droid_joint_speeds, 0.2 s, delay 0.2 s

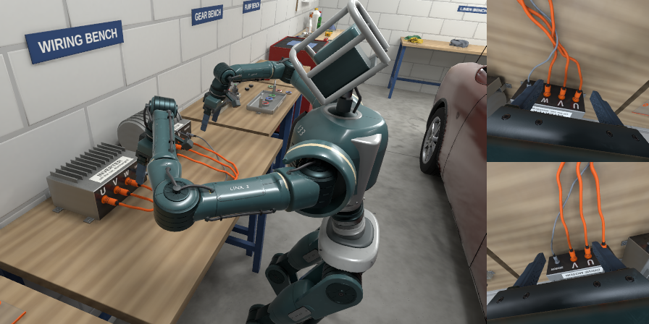R joints 109 44 -98 101 -89 84 -124, 514 -190 167, 27 0 -96, -1 100 0, 90. L joints 90 44 -73 101 80 -98 55, 512 203 166, 26 1 -97, -1 100 1, 90. Torso joints 382. Base. Camera 2 875 685, 28 -82 -50, -93 -35 6

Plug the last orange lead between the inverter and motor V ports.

done
